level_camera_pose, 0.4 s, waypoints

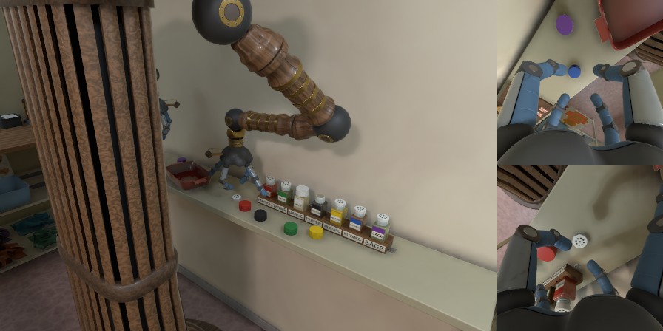R -45 613 1245, 1 100 0, 64 0 77, 47, tips 0 -34 163, 146 0 157, 0 33 163, -143 0 161. L -443 496 1570, 0 100 0, 77 0 -64, 75, tips 0 47 179, 47 0 179, 0 -47 179, -47 0 179. Base. Camera 1531, 0 39 92, 100 -1 0
R489653561501600500564500577047t500500500i500500500m500500500r500500500 L389624642500600500577500436075t500500500i500500500m500500500r500500500 B500500500

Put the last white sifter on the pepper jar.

R489654561500600500564500577048t500501500i499500501r495500495
